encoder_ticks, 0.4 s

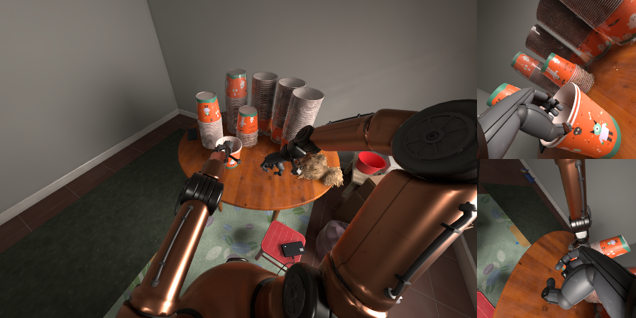R joints 30 13 12 117 15 33 -81, 419 -262 1011, -6 -6 -100, 68 73 -9, 11, tips 15 23 90, 14 56 92, 5 37 62, -9 34 56. L joints -35 90 -38 46 -60 -7 75, 720 -157 892, 39 -10 -91, -81 44 -40, 24, tips 12 -21 105, 18 -58 105, 3 -57 105, -10 -56 102. Torso joints 119. Camera 58 -22 1514, 67 -19 -71, -27 -96 0
2391,2195,2184,3374,2221,2423,1127,11,15,23,90,14,56,92,5,37,62,-9,34,56,1648,3066,1612,2566,1368,1970,2900,24,12,-21,105,18,-58,105,3,-57,105,-10,-56,102,119

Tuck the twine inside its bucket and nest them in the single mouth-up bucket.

2391,2195,2184,3374,2221,2423,1127,11,15,23,90,14,55,91,5,37,62,-9,34,56,1658,3006,1691,2596,1286,2002,2898,24,13,-22,105,18,-58,105,3,-58,105,-10,-57,102,119
